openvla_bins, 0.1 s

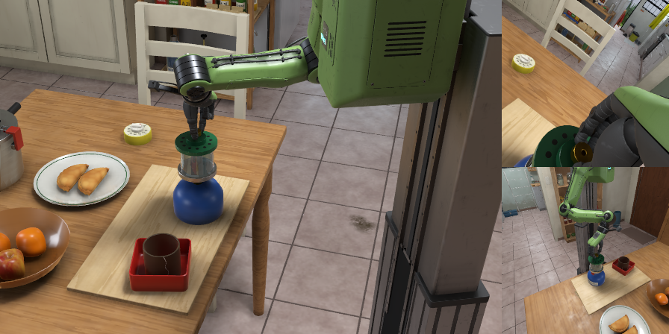R -127 -84 1610, -5 83 56, 16 -55 82, 18, tips 13 31 124, 24 64 125, 6 63 124, -10 42 56. Base. Camera 1086, 1 -83 -56

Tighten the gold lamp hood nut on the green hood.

128 128 128 128 132 134 9 126 124 130 128 131 129 128 130 129 128 128 129 128 128 128
